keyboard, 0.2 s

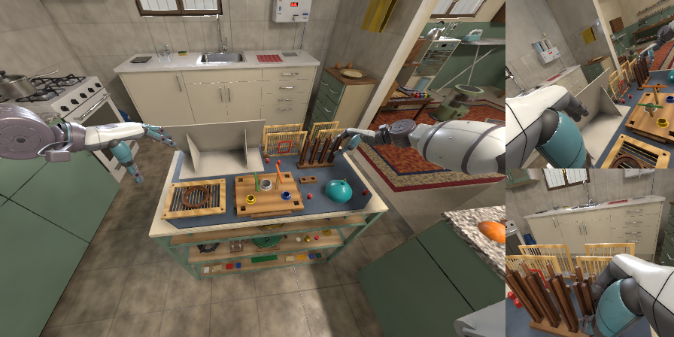R 400 522 636, -63 77 -8, -13 0 99, 17, tips 21 38 154, 30 75 155, 5 76 155. L -297 350 379, 26 95 14, -46 25 -85, 119, tips 21 14 152, 30 -130 154, 6 -130 154. Base. Head -14 46. Camera 630, 0 72 70, 100 0 0

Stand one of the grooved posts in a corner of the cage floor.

R> x17 thumb 1 10 -3 index 0 -6 -3 middle 0 -3 -2
